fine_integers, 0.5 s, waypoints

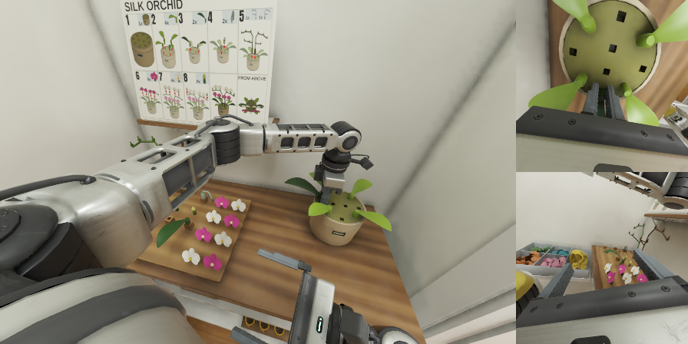R 201 125 179, -24 97 2, 88 21 42, 110. L 541 105 133, 0 0 -100, -93 -37 0, 14. Base. Head 35 36. Camera 111 50 517, 66 47 -59, 58 -82 0
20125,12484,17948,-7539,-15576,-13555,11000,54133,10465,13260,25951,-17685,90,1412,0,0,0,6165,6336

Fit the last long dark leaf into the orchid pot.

20147,12505,17949,-7541,-15573,-13553,11000,54131,10468,13060,25942,-17690,77,2512,-1,0,-4,6166,6331
